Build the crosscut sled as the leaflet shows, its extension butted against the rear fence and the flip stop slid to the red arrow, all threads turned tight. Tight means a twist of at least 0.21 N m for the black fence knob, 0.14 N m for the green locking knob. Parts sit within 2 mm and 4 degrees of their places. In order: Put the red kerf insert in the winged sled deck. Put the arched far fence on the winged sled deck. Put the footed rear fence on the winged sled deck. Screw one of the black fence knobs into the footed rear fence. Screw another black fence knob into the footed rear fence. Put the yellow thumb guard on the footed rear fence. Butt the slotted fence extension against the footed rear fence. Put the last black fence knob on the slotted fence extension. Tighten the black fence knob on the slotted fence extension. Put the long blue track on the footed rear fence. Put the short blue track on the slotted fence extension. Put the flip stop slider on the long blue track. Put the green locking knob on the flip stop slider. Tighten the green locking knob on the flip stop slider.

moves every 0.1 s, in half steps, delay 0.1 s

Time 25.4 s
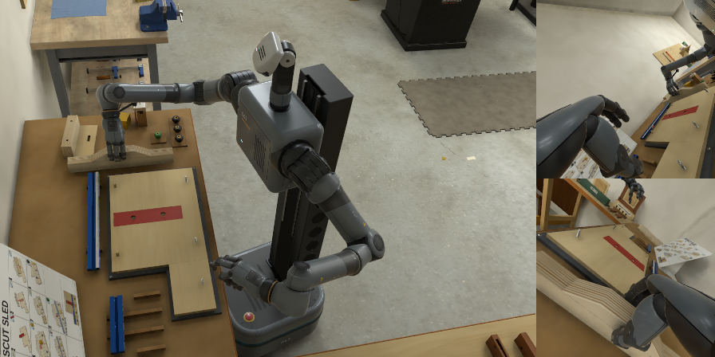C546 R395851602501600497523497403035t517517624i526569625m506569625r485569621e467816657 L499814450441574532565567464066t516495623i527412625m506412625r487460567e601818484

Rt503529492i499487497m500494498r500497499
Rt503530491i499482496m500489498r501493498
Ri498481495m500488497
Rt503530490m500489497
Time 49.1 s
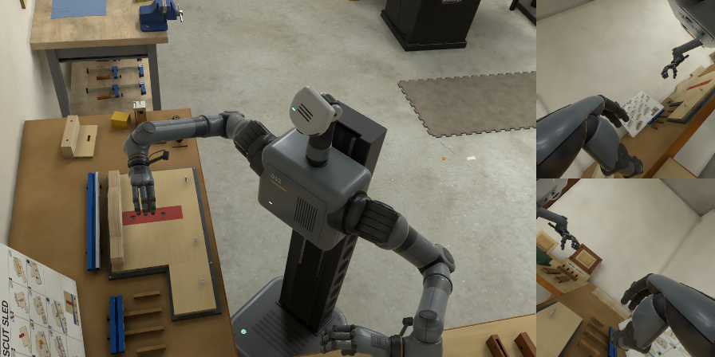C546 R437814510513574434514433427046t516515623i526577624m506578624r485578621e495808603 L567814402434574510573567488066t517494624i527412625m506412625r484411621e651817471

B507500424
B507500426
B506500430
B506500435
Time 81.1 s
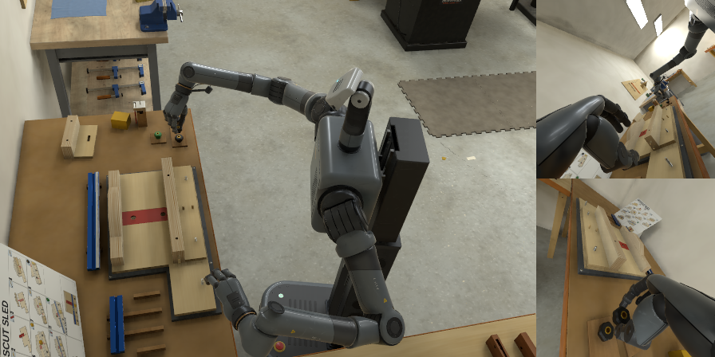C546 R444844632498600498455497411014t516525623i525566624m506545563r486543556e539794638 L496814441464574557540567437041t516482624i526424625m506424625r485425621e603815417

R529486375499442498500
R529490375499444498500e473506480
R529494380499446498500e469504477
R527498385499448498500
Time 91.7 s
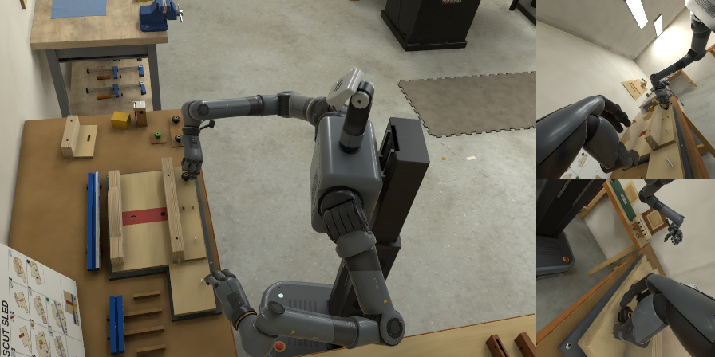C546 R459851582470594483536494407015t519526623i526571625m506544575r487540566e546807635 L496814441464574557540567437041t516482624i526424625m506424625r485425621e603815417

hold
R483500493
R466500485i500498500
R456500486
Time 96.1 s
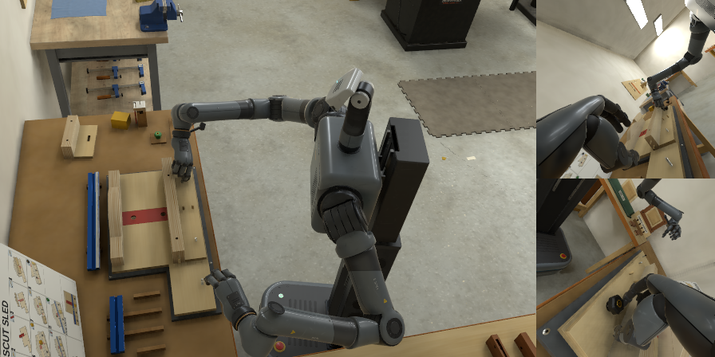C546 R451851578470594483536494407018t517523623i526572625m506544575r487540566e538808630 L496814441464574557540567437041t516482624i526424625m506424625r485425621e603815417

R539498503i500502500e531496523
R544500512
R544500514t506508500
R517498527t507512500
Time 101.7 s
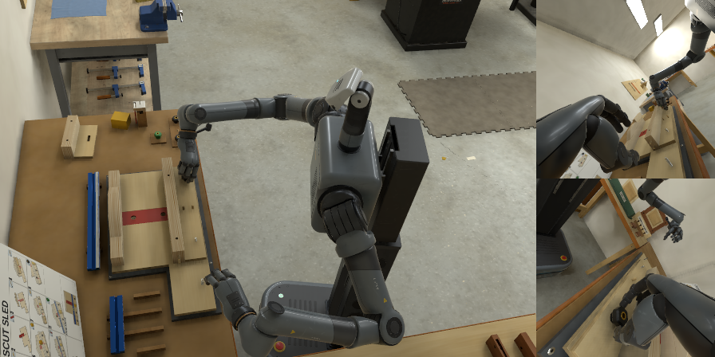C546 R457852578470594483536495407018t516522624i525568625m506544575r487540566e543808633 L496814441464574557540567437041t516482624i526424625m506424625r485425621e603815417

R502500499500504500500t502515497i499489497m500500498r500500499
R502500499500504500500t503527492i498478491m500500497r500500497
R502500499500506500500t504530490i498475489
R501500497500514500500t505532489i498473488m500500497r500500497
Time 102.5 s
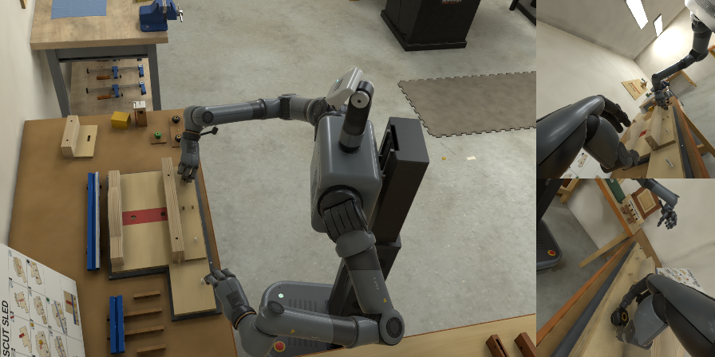C546 R457852578467594489517495402013t512525623i525565624m506544570r487540561e548809635 L496814441465574557540567437041t516482624i526424625m506424625r485425621e603815417

R502496499500528500500t510530489i498474489m500500497r500501497
R501496497501528502500t511529490i498476490m500500497
R501496497501526502500
R504496498500520500500t512527491i498477491m500500497r500501498
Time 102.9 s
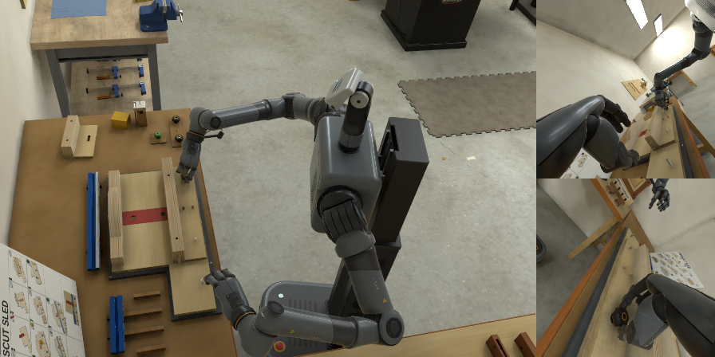C546 R456852578466594496497495400012t510526623i525564624m506544566r487541558e552810637 L496814441465574557540567437041t516482624i526424625m506424625r485425621e603815417

R504496498501514502500t513527491i498478491m500501498
R504496498501512502500t513526492r500501499
R504496498500510500500i498479492
R504496498500510500500t514526492r500501500
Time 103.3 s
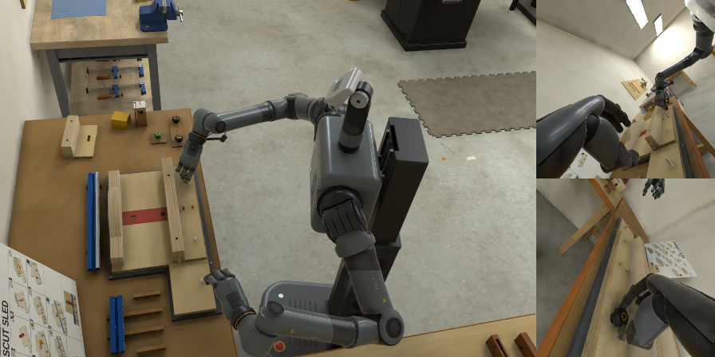C546 R456852578466594499487495401012t510525623i525564624m506545564r487542557e555810637 L496814441465574557540567437041t516482624i526424625m506424625r485425621e603815417

R502498499500498500500
hold
hold
hold
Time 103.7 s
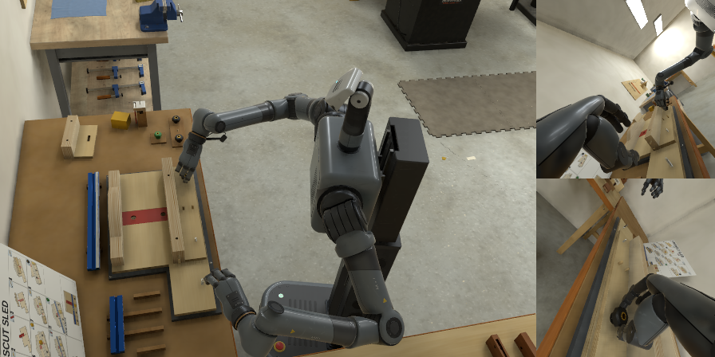C546 R456852578466594499486494401013t511525623i525564624m506545563r486543556e554810637 L496814441465574557540567437041t516482624i526424625m506424625r485425621e603815417

hold
Rt508514497i499489496
R504496498t499500500i500499500
Rt500499500i500501500
Rt501499500i500502500
R503498501t501499500i500502500
Rt501498500i500503500
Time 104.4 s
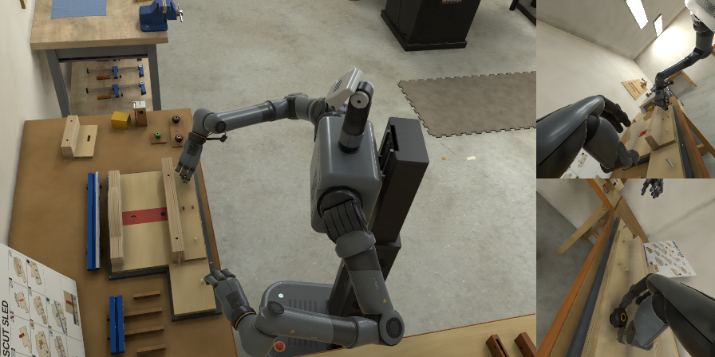C546 R456852578466594499485494401017t510522623i525566624m506545563r486543556e554810637 L496814441465574557540567437041t516482624i526424625m506424625r485425621e603815417

Rt501498499
R500496500t502499499i500501500
R500478500i500499500
R500462500
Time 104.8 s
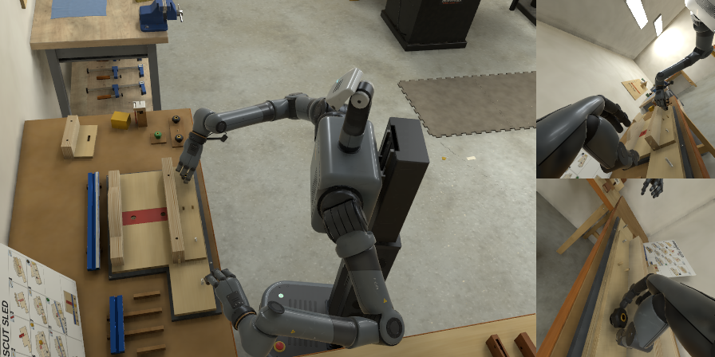C546 R456851578466594500485494401020t511520623i525568624m506545563r486543556e555810637 L496814441464574557540567437041t516482624i526424625m506424625r485425621e603815417

R502472499t501499500i500500501m500500502r500499502
Rt502500501i500502500m500499505r500499505
R500500500t503501501i500502500m500500506r500499505
Rt503502501i500502500m500500506r500499505
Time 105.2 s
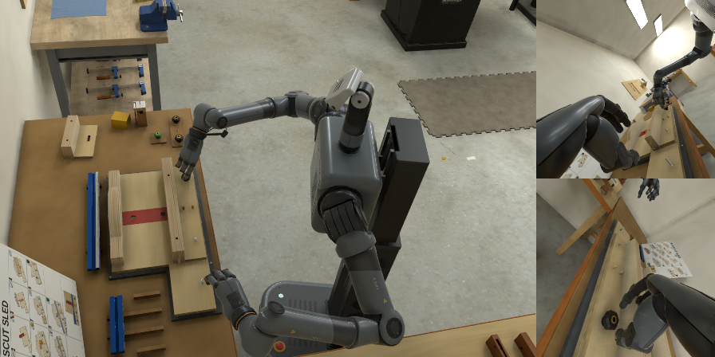C546 R457846578466594500485494401020t513520623i525568625m506545565r487542559e554808638 L496814441464574557540567437041t516482624i526424625m506424625r485425621e603815417

R499496503t503498501i501505501m500500506r500499505
R497480508499504498500t502493500i501510500r500499504
R494464520499512494500m500499503r500499503
R486458549499522489500
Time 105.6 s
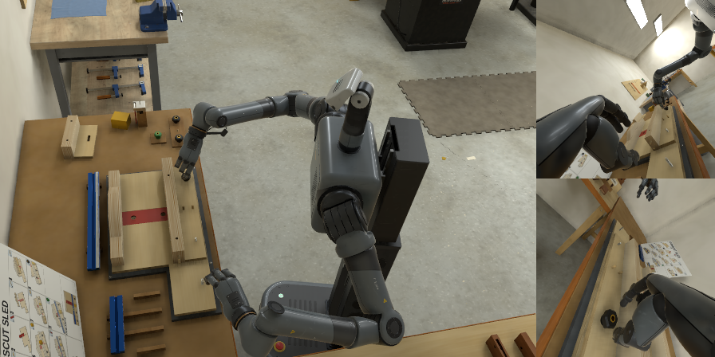C546 R456844579466594500484494402024t516518624i526574625m506544573r487541565e554808638 L496814441464574557540567437041t516482624i526424625m506424625r485425621e603815417

R477458577498528486500i500502500
R472466600494534483500m500500501
R468476613493536481500
R466488618491536482500
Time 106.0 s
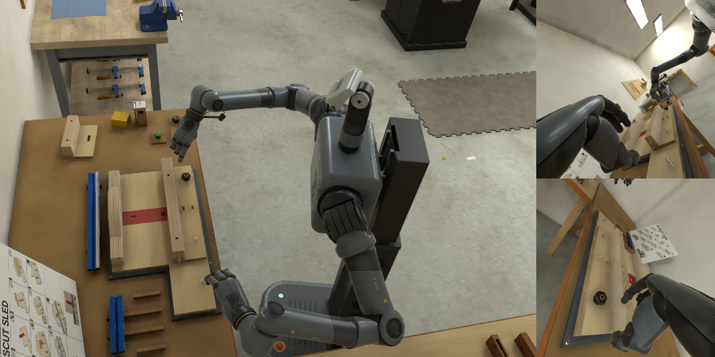C546 R452836594477597504463495407031t517514623i527579625m506544575r487540566e553802641 L496814441464574557540567437041t516482624i526424625m506424625r485425621e603815417

R466498618492536484500
R467508616493534486500
R469516608491530486500
R476528589493524490500
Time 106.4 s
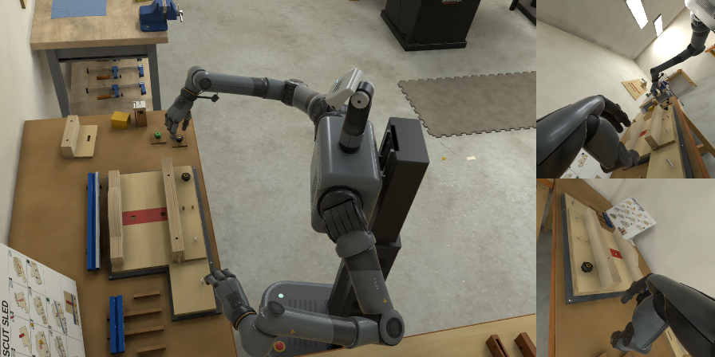C546 R445835621491600501439495421031t517514623i527579625m506544575r487540566e550798642 L496814441464574557540567437041t516482624i526424625m506424625r485425621e603815417

R482536569495520494500
R488536544498512496500
R492532521
R497520508502502499500
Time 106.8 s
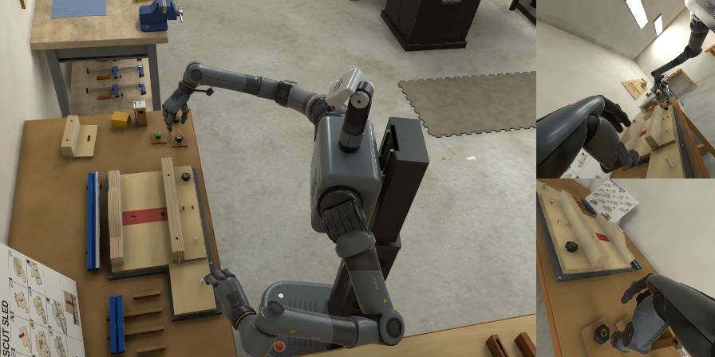C546 R442842636497600497428496431031t517514623i527579625m506544575r487540566e545799639 L496814441464574557540567437041t516482624i526424625m506424625r485425621e603815417

hold
hold
R502500499
hold
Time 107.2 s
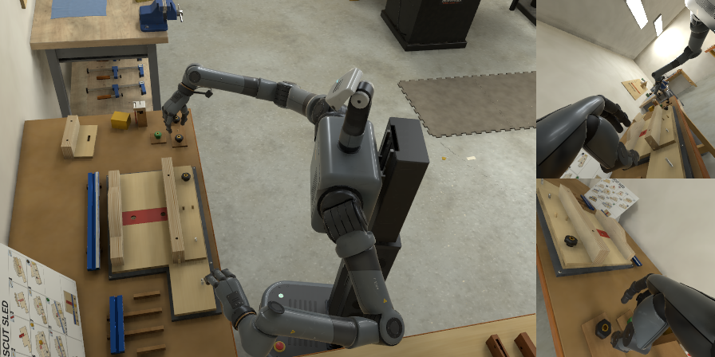C546 R441845637498600498427497431031t517514623i527579625m506544575r487540566e544799639 L496814441464574557540567437041t516482624i526424625m506424625r485425621e603815417

hold
R503520501500494500500
R505540502500490500500
R505550502498490501500
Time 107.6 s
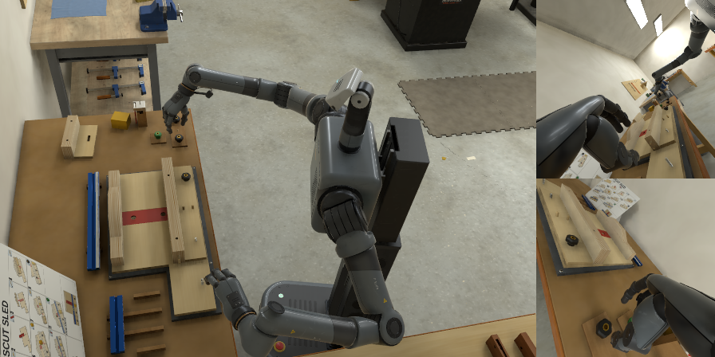C546 R442847637497600498429497430031t517514623i527579625m506544575r487540566e544800638 L496814441464574557540567437041t516482624i526424625m506424625r485425621e603815417

R505550502500492500500
R503542501
R500530500
R499516498
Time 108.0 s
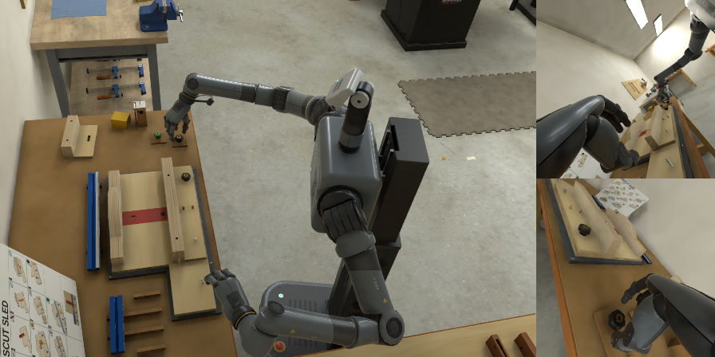C546 R443857637498600497433496426031t517514623i527579625m506544575r487540566e543803636 L496814441464574557540567437041t516482624i526424625m506424625r485425621e603815417

hold
hold
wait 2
Rt500506500i499495500
Rt500511500i499489500
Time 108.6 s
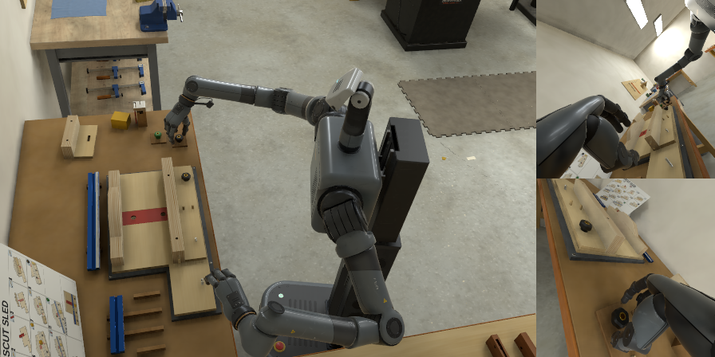C546 R443859637498600497433496426031t517514623i527579625m506544575r487540566e542804635 L496814441464574557540567437041t516482624i526424625m506424625r485425621e603815417

Rt500512500i499488500
Rt500510500i499489500
Rt501501500i500498500m500500499
Rt501511497i499490496m500500497r500500498
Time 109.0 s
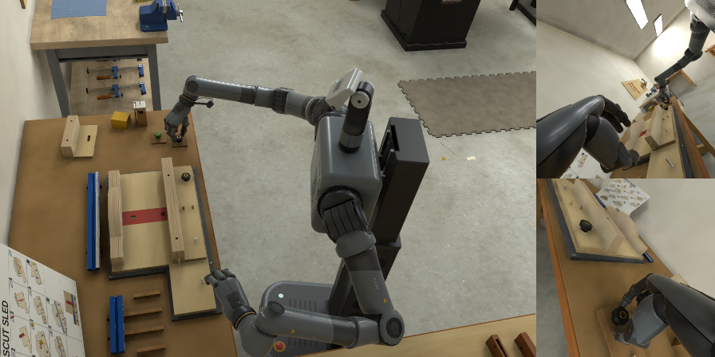C546 R443859637498600497433496426016t516523624i525568625m506544575r487540566e542804635 L496814441464574557540567437041t516482624i526424625m506424625r485425621e603815417

Rt503523493i498479492r500500497
Rt503529490i498474489m500500497
Rm500500497r500500497
R500500500t506530489i498472488m500500497r500500497
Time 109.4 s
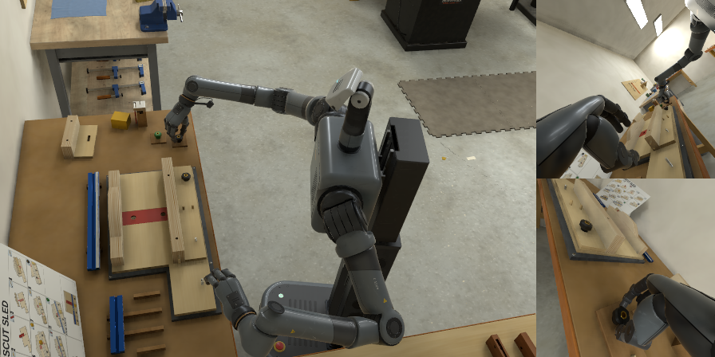C546 R443859637498600497433497426013t515525623i525566624m506544572r487540564e542804635 L496814441464574557540567437041t516482624i526424625m506424625r485425621e603815417

Rm500500497
Rm500500497r500500497
Rt508529490m500500497
hold
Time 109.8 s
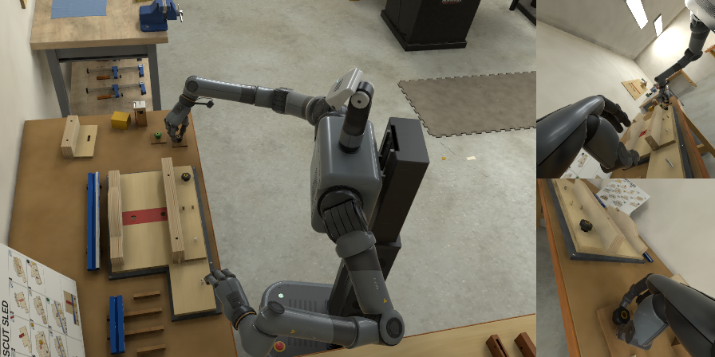C546 R443859637498600497433496426012t513526623i525566624m506544568r487540560e542804635 L496814441464574557540567437041t516482624i526424625m506424625r485425621e603815417

Rm500500497r500501498
R499500498
hold
Rt509528490i498473489m500501498r500501499
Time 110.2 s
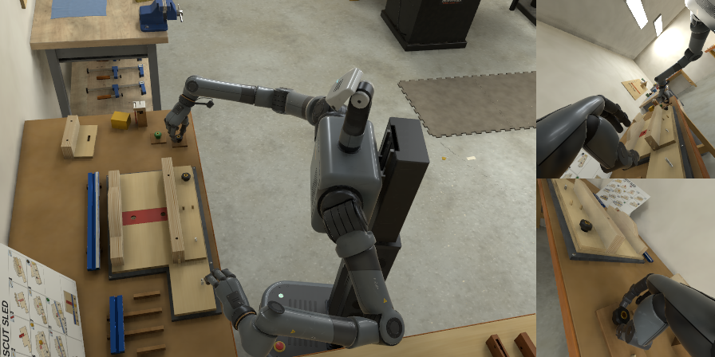C546 R443859637498600497433497426013t513526623i525566624m506544565r487541558e542804635 L496814441464574557540567437041t516482624i526424625m506424625r485425621e603815417

hold
hold
R500480496500498500500
R501458488500494500500
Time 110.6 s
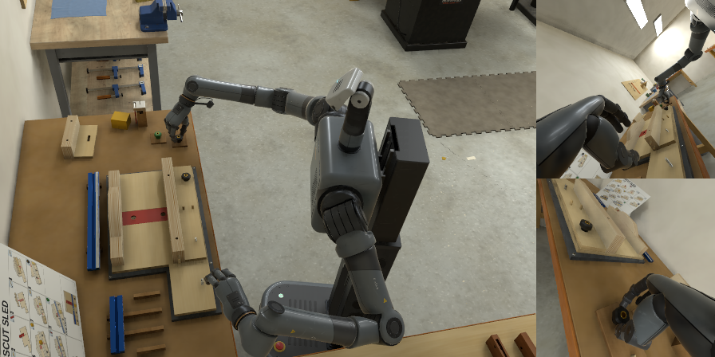C546 R443859637498600497433497426014t515526623i525566624m506545563r487542557e542804635 L496814441464574557540567437041t516482624i526424625m506424625r485425621e603815417

R508448461498484501500
R519450429500474500500t507527491i498474490r500501499e512490512
R525460404500468500500e511494510
R529468389500466500500t506527491
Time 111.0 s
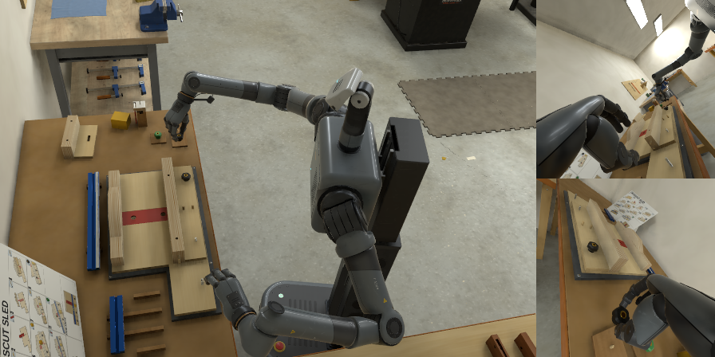C546 R445848626497600497444496417014t516526623i525567624m506545563r486543557e544801637 L496814441464574557540567437041t516482624i526424625m506424625r485425621e603815417

R531476383499468498500
R530480382499470498500t506526491i498475490
R529484380500470500500
R531484379500470500500t506525492
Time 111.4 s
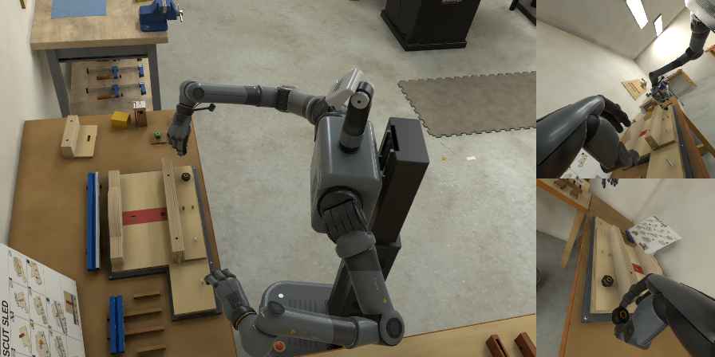C546 R451843600498600497466496406014t516526623i525567624m506545563r486543556e545803637 L496814441464574557540567437041t516482624i526424625m506424625r485425621e603815417

R531486379499470498500
R531490379499470498500
R529492380497472499500
R529492380498472501500
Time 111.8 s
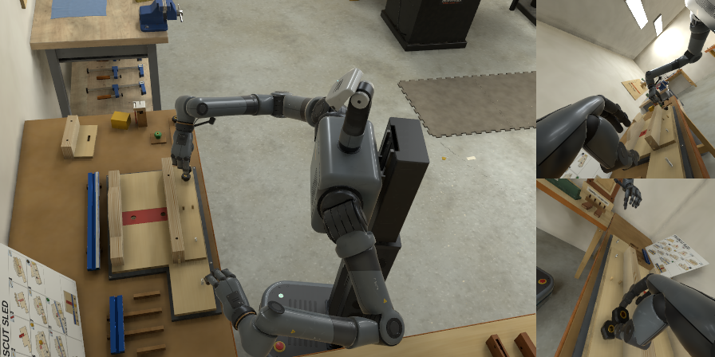C546 R458840573499600497488497401014t516525623i525567624m506545563r486543556e540806633 L496814441464574557540567437041t516482624i526424625m506424625r485425621e603815417

R531494379500472500500
R531494379500472500500
R529496380500472500500
R529498380499472498500
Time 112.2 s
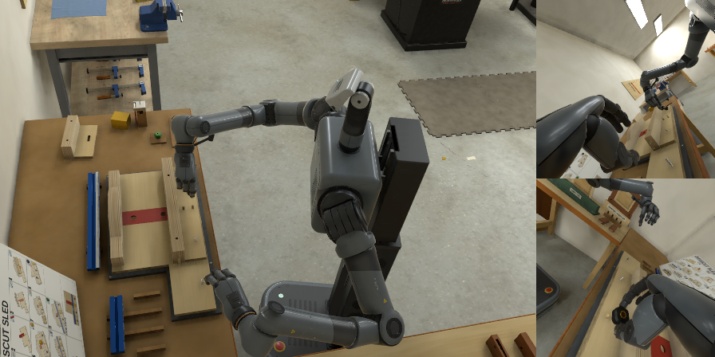C546 R464839546500600497510497401014t516525623i525567624m506545563r486543556e531808623 L496814441464574557540567437041t516482624i526424625m506424625r485425621e603815417

R529500384497474499500
R526502392498476501500
R524506406500478500500
R520508426500484500500
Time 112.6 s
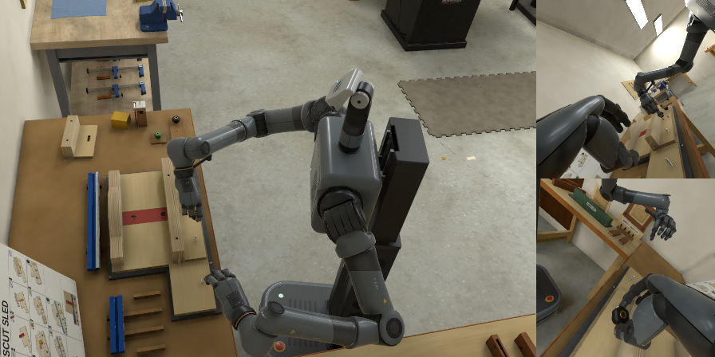C546 R470839521501600497530497405014t516525623i525567624m506545563r486543556e520810609 L496814441464574557540567437041t516482624i526424625m506424625r485425621e603815417

R514512447498490501500
R509512463498494501500
R505510482
hold
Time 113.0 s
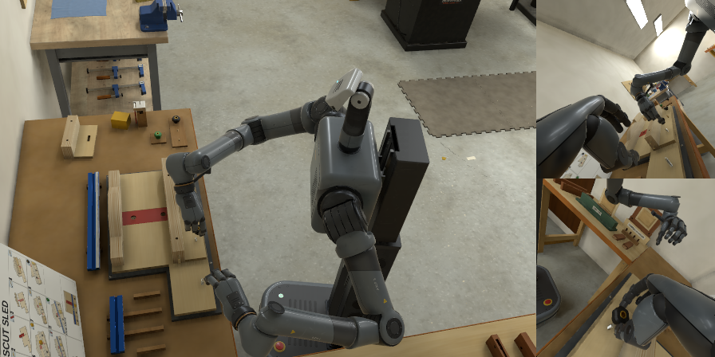C546 R473842510501600497537497407014t516525623i525567624m506545563r486543556e517810600 L496814441464574557540567437041t516482624i526424625m506424625r485425621e603815417

hold
hold
hold
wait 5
R496510502
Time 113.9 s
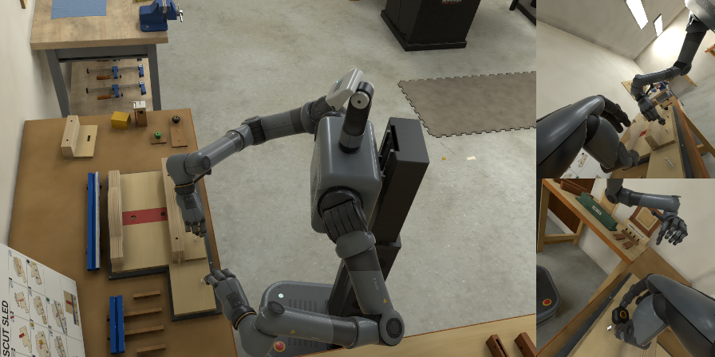C546 R473842510501600497537496407014t516525623i525567624m506545563r486543556e517810599 L496814441464574557540567437041t516482624i526424625m506424625r485425621e603816417

R491520500
R491522500
R493518499
R496510500
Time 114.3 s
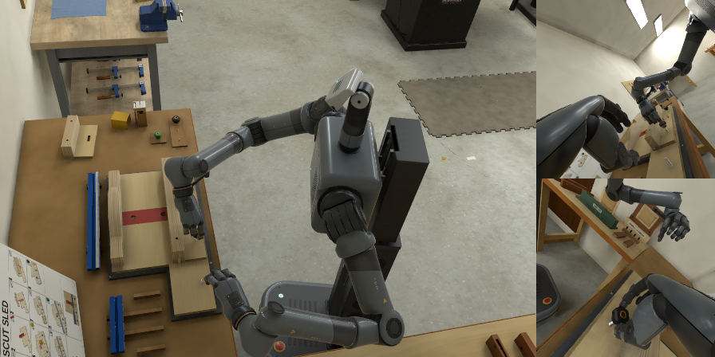C546 R471846510501600497537496407014t516525623i525567624m506545563r486543556e517811599 L496814441464574557540567437041t516482624i526424625m506424625r485425621e603816417

hold
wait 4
R499500498
R499504498
R499508498
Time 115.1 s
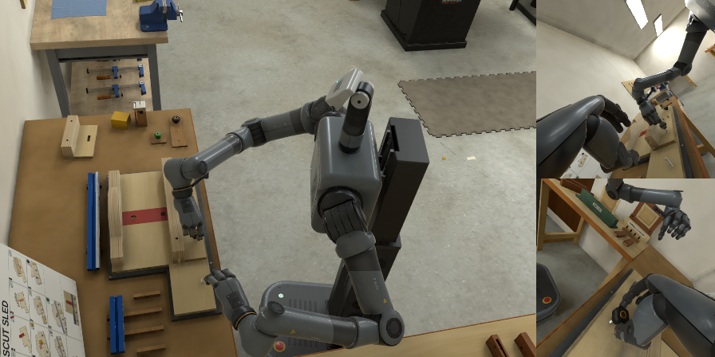C546 R471847510501600497537496407014t516525623i525567624m506545563r486543556e517811598 L496814441464574557540567437041t516482624i526424625m506424625r485425621e603816417

R500510500
R500510500
R500510500
R500510500
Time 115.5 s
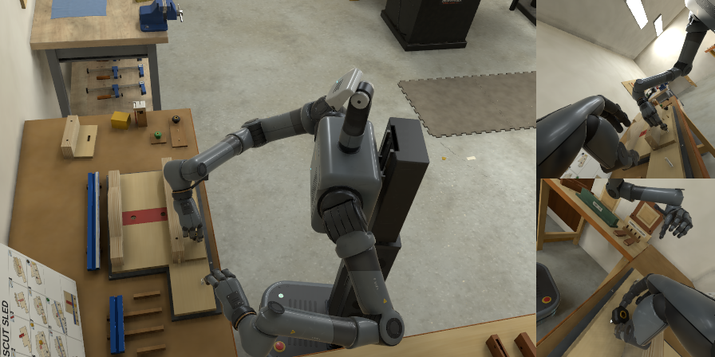C546 R471848510501600496537496407014t516525623i525567624m506545563r486543556e517812598 L496814441464574557540567437041t516482624i526424625m506424625r485425621e603816417

R500510500
R500510500
R500506500
R500498500
